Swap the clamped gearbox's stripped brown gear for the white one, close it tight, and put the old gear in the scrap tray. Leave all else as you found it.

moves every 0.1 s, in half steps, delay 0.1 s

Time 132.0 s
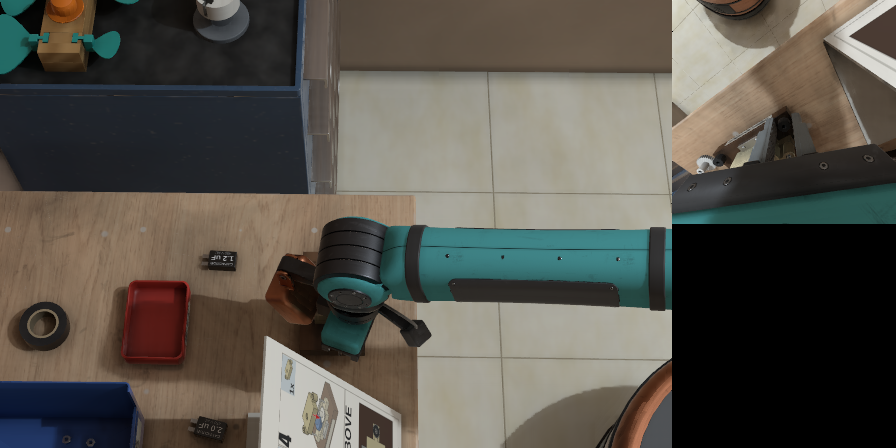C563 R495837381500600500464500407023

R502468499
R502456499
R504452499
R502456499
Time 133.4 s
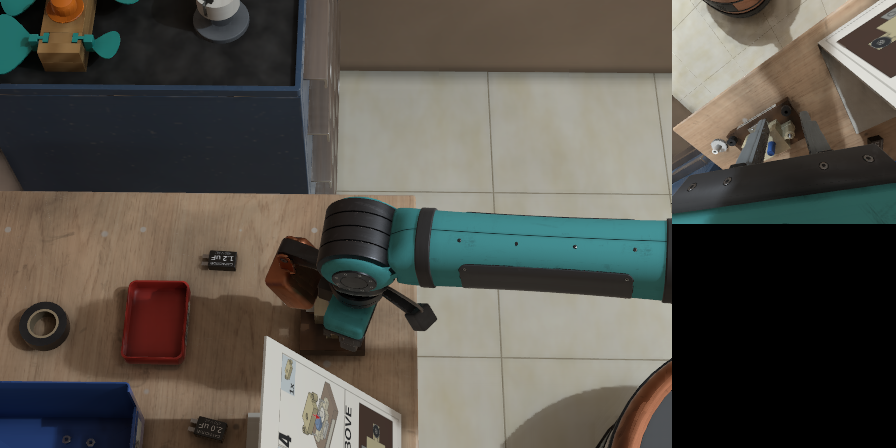C563 R496827382495600501467500406063

R512490530509478531500
R510490532509478535500
R505496534508478537500
R498500533509476537500
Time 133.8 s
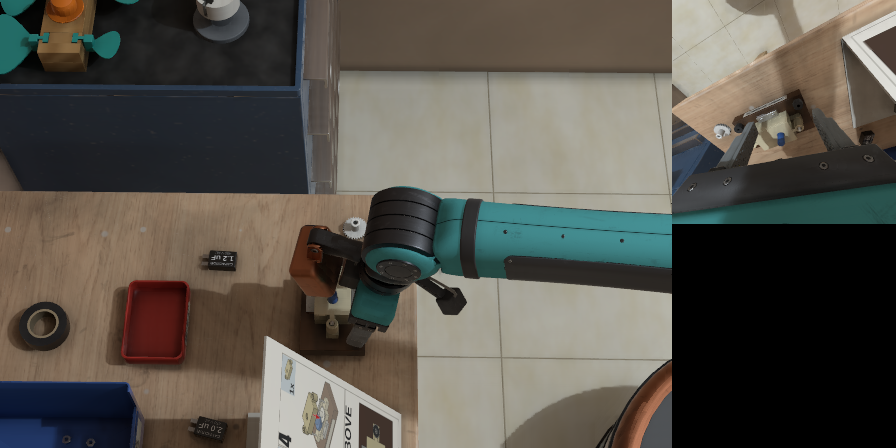C563 R497826388475597505480500402077

R492508532506476538500
R487514532504478536500
R485520528504482530500
R484526521502486522500
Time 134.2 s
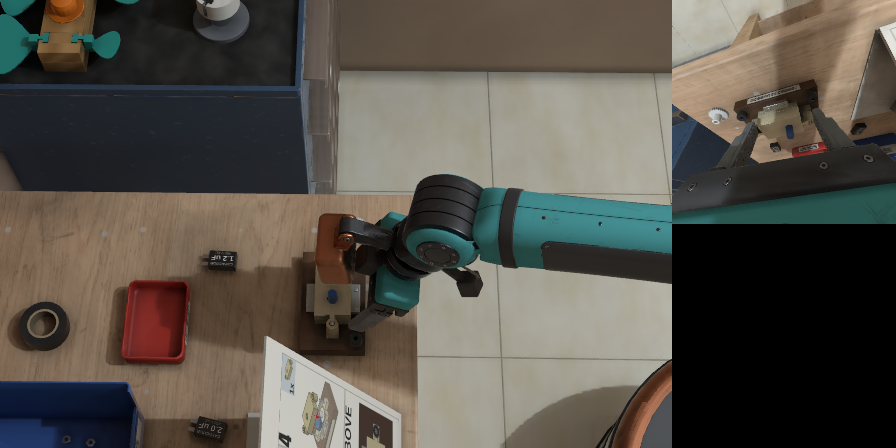C563 R495829394453588502495500400077

R485528511501492514500
R488524504
R494514500
hold
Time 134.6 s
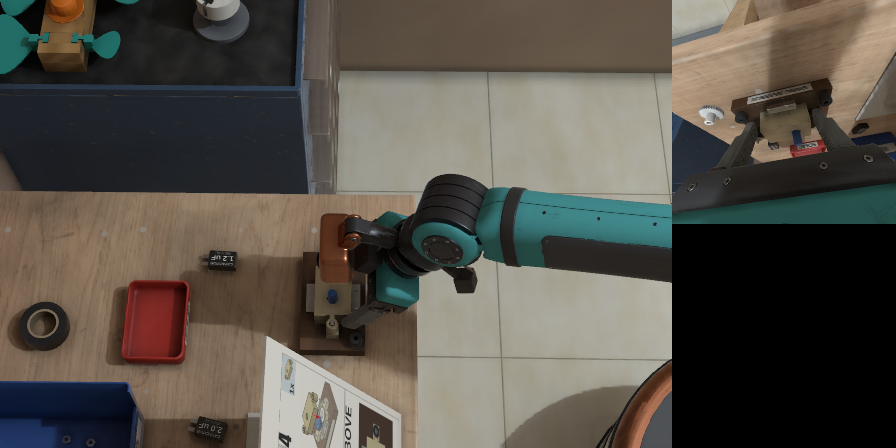C563 R492833395449586501498500400077

R502498498
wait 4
R500498498
hold
hold
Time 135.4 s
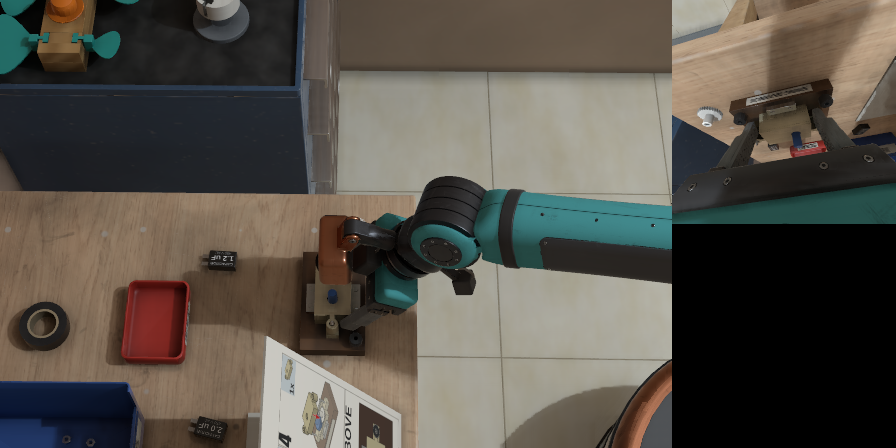C563 R492833395449586501498500400077

hold
R502496498500500500460
R502496498500500500460
R502496498500500500460
R502498500500500500490
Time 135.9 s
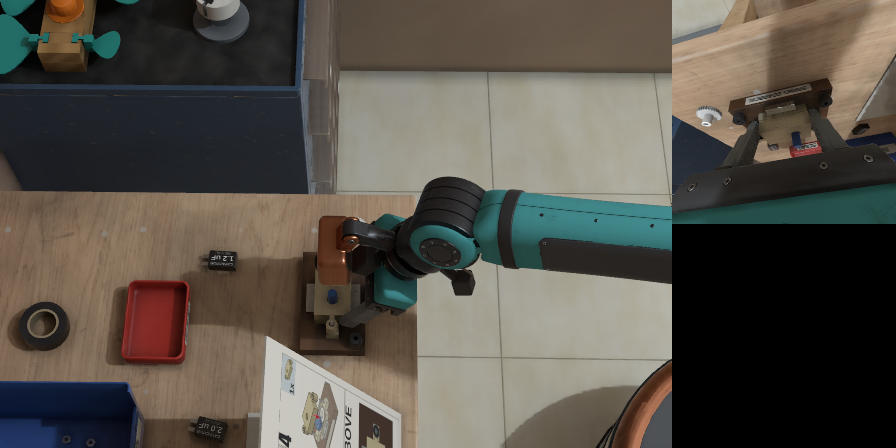C563 R492833395450586501498500400067

R502498500500500500490
R502498500500500500490
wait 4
R502484498
R502466498
R502442498
R508428500
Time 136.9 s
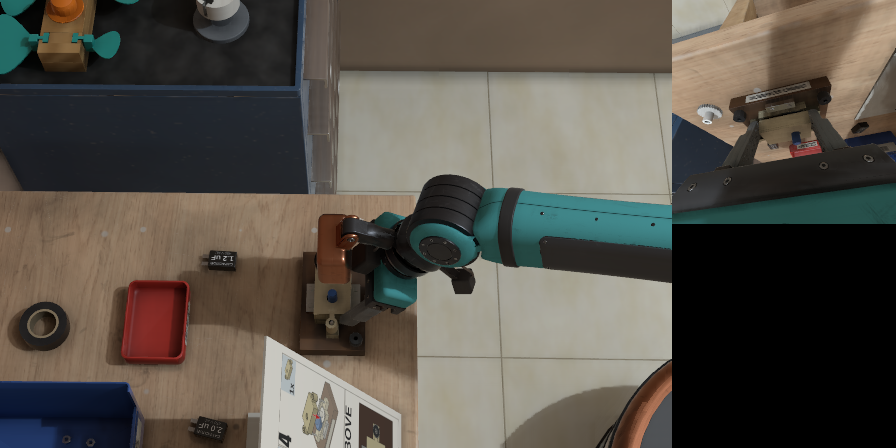C563 R492830395450586501498500400067

R540432499
R574452498
R598486498
R596524498
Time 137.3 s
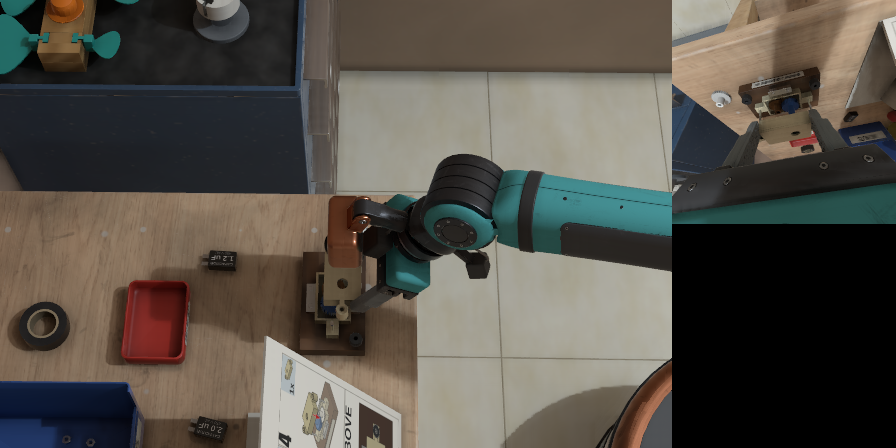C563 R500820395449586501498500400067

R566566499
R532594497
R508596498
R502578500
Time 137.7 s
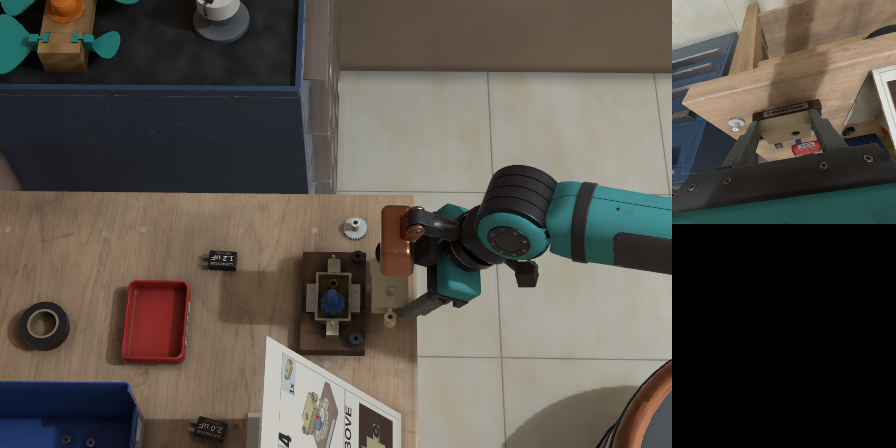C563 R511832395449586501498500400067

R504548500
R504526500
R502510498
hold
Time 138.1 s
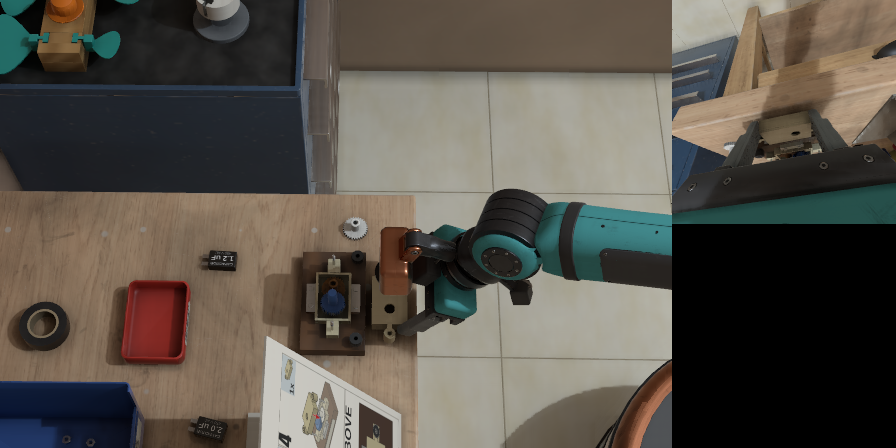C563 R511841395450586501498500400067

hold
R502498500
hold
R502498500500500500510
hold
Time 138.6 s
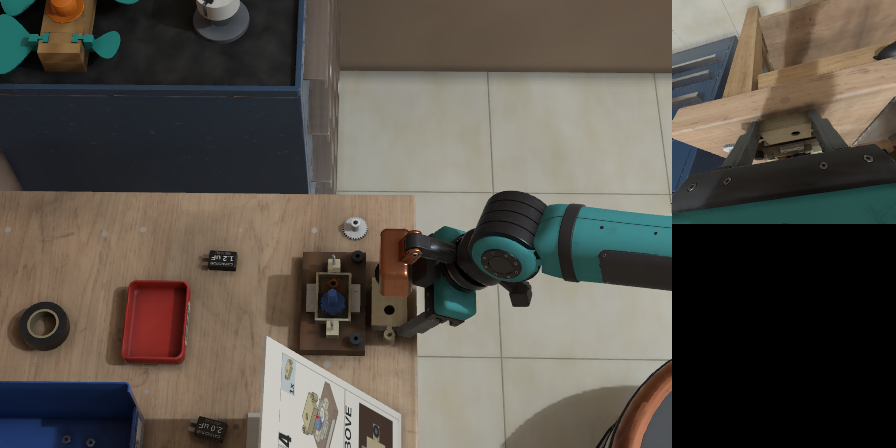C563 R511841395449586501498500400068

hold
hold
R502494500
R504482498
R506462498
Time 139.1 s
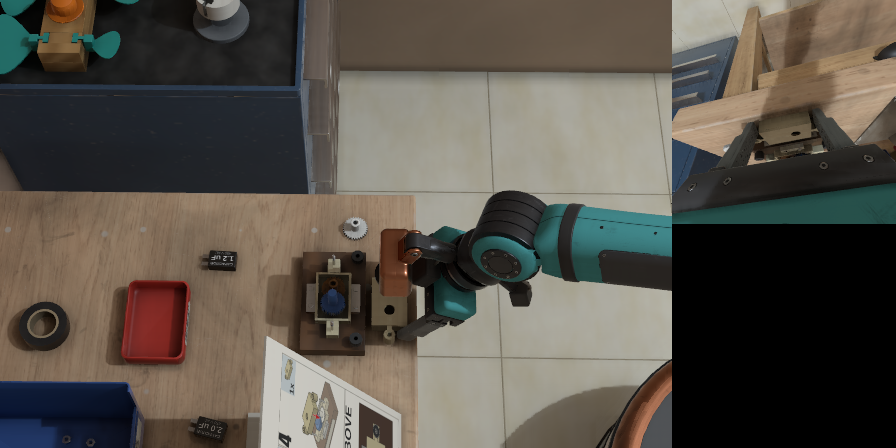C563 R511841395450586501498500400077

R504432496
R496412496
R468416491
R440436487
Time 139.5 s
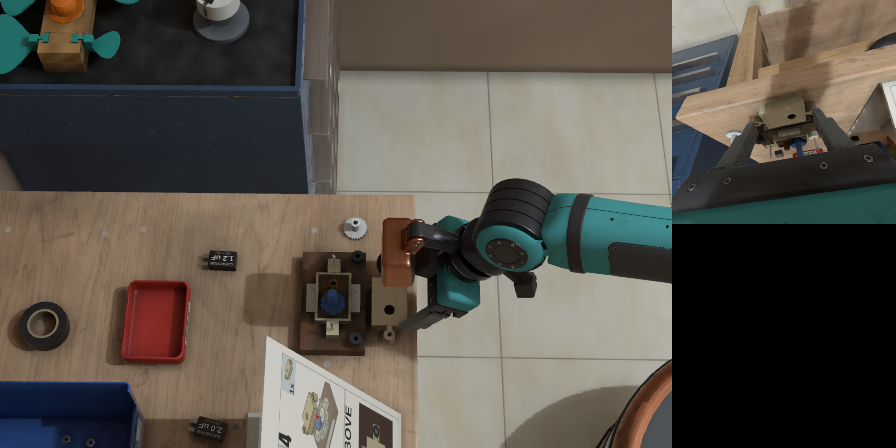C563 R510829394450586501498500400077

R432462486
R448478489
R474488495
hold
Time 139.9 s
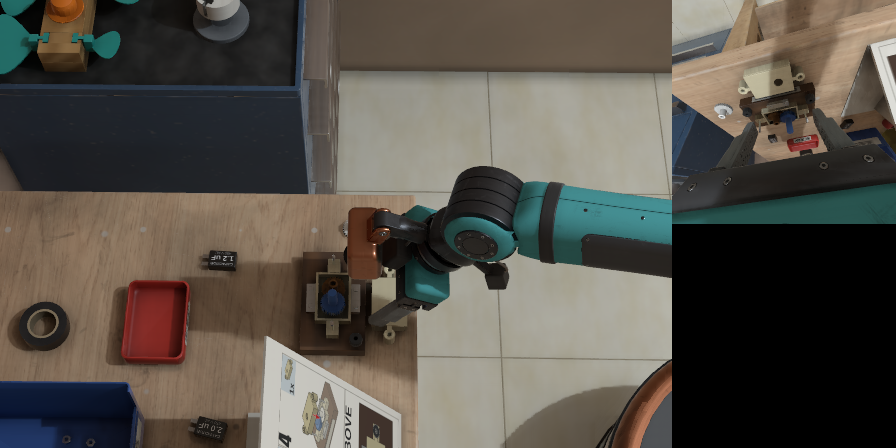C563 R500823392450587501498500400077

R500498500
hold
hold
R490500498502500500460
R476502499502500500460
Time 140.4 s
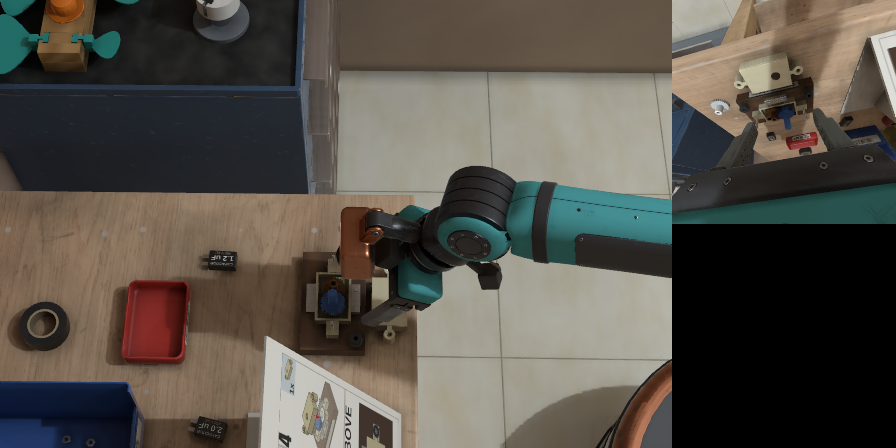C563 R499823392450586501498500400074

R458508499500500500460
R452514501
R456520501
R468526501
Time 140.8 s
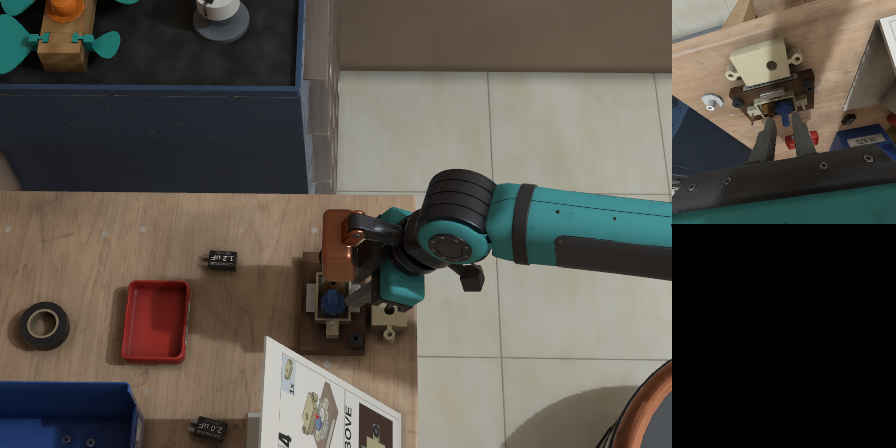C563 R492825392450587501498500400023

R480524498
R488520498
R494512498
hold
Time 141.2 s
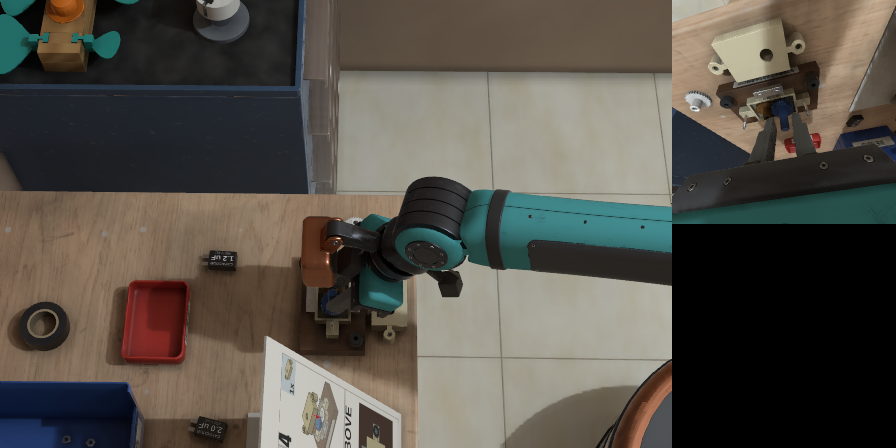C563 R487829392450587501498500400023

hold
hold
R502496500500500500477
hold
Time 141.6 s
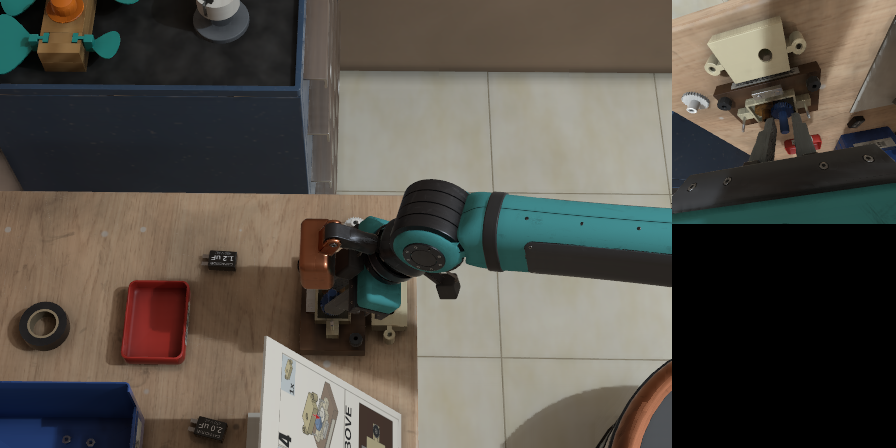C563 R487830392450587501498500400011

hold
R502498498
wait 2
R502484500
R502466500
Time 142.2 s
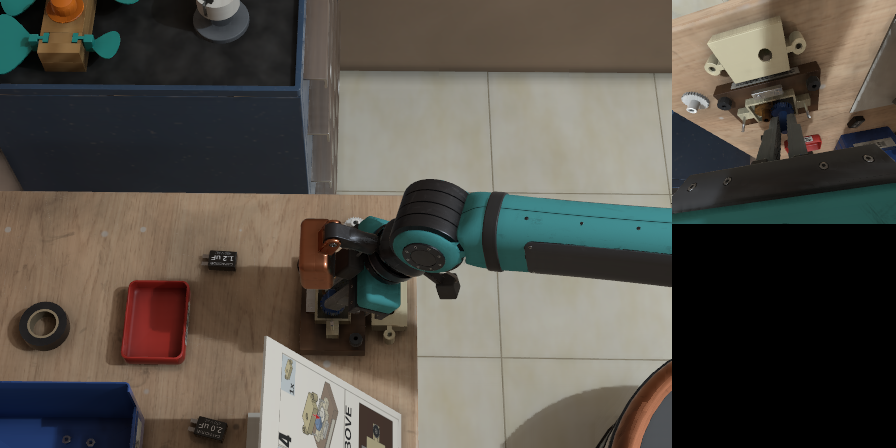C563 R487829392450587501498500400010

R500442506
R496432516
R483446550
R472470587
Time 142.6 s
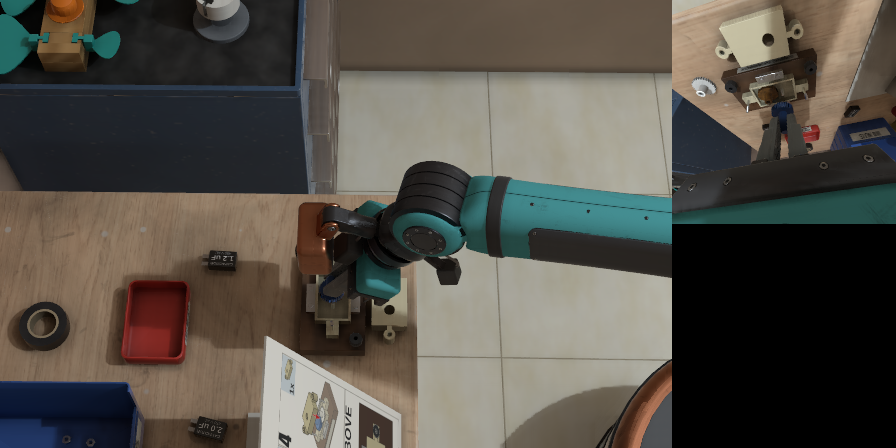C563 R486819395450587501498500400010

R463492615
R461504619
R470528599502500502500
R477554570
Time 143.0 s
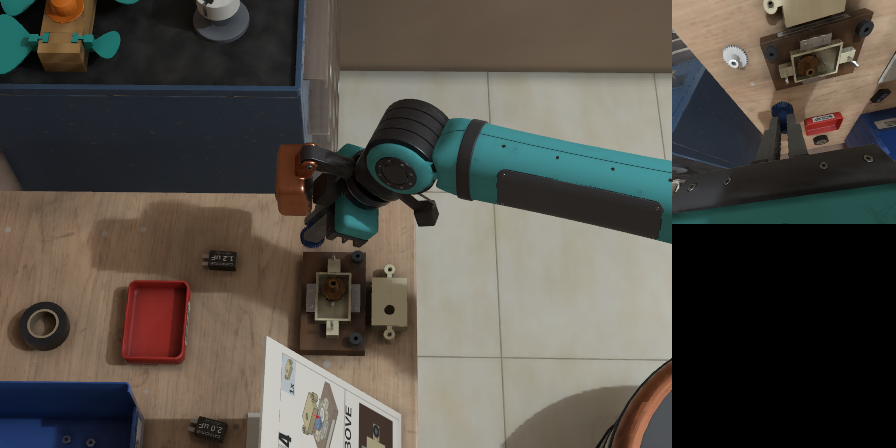C563 R479820415450587501498499400010

R489574538
R496576516
R502560502
R504538498
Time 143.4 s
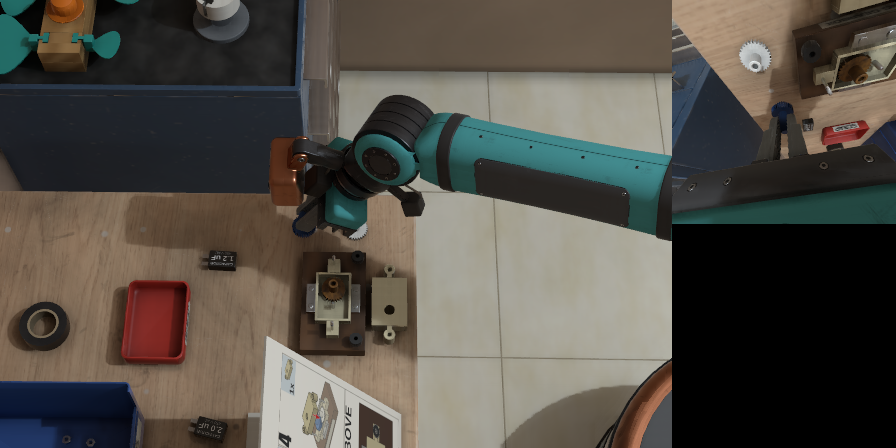C563 R478834421449586501498500400010

hold
R502504498
hold
hold
R502498498500500500511
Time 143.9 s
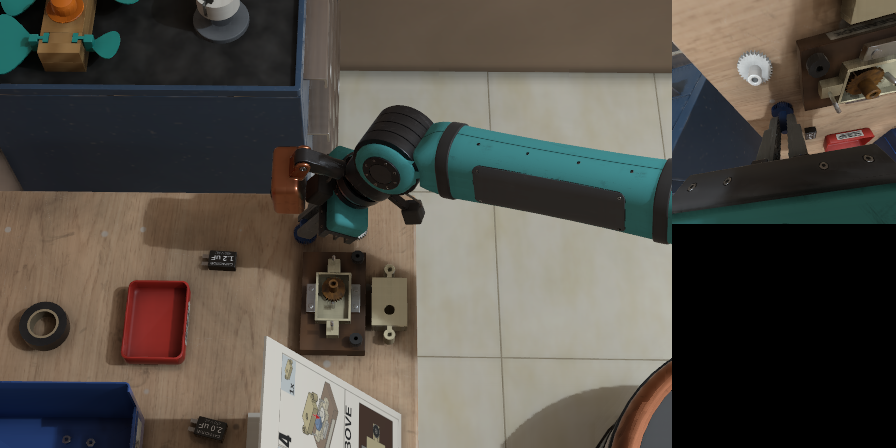C563 R478836421449586501498500400010

hold
hold
hold
R504488498
R508470498
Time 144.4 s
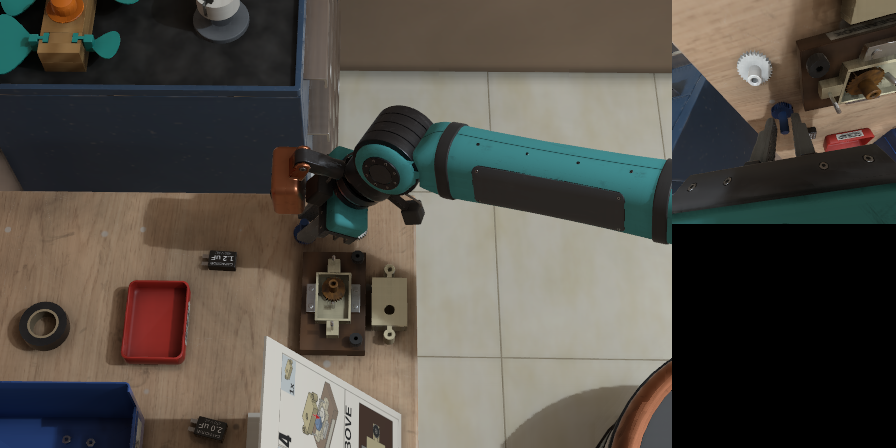C563 R478836421450586501498500400021

R516446492
R526424481
R537428457
R548454423
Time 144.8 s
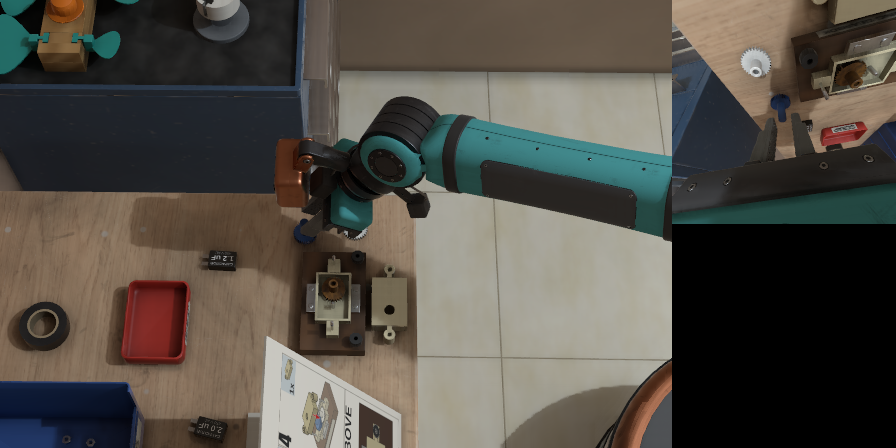C563 R481826419449586501498500400021

R550488401
R546512393
R530530415
R509544448
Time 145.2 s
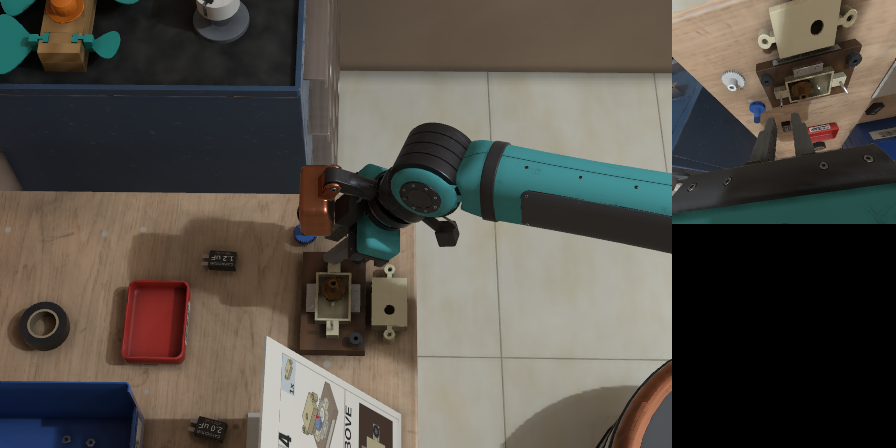C563 R489824402449586502498501400021

R494548480
R486540496
R492524500
hold
